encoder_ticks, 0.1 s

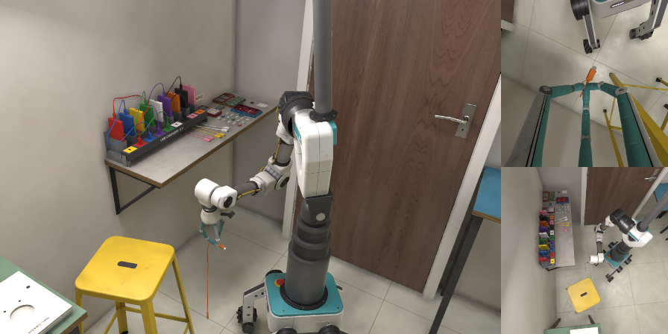R joints 9 21 -41 119 15 -116 0, 356 -158 545, -10 -15 -98, 67 72 -18, 1, tips 0 -6 201, 6 5 200, -3 6 199. Torso joints 244. Base. Camera 390 1198 1737, -10 -85 -52, -99 10 4
2148,2284,1582,3406,2217,729,2043,1,0,-6,201,6,5,200,-3,6,199,244,0,0,2048

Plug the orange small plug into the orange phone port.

2143,2283,1582,3397,2226,728,2043,0,0,2,198,-1,-1,197,2,-1,197,268,0,0,2048
